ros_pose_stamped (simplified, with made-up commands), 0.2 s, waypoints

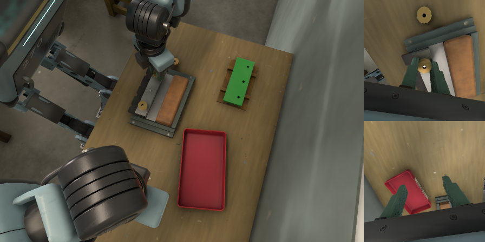R 518 -287 200, 0 0 -100, -100 0 0, 66. L 405 47 51, -1 0 -100, 85 -52 -1, 22. Base. Camera 597 -279 663, -12 32 -94, 94 33 0
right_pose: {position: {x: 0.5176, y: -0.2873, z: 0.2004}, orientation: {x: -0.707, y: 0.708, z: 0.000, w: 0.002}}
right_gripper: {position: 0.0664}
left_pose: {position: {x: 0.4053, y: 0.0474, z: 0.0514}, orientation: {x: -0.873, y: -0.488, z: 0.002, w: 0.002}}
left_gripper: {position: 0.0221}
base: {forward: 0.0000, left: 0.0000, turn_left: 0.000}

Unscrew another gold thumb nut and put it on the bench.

right_pose: {position: {x: 0.5175, y: -0.2870, z: 0.2007}, orientation: {x: -0.707, y: 0.708, z: -0.001, w: 0.002}}
left_pose: {position: {x: 0.4058, y: 0.0485, z: 0.0513}, orientation: {x: -0.791, y: -0.611, z: 0.003, w: 0.002}}
left_gripper: {position: 0.0001}
base: {forward: -0.0001, left: 0.0001, turn_left: 0.000}
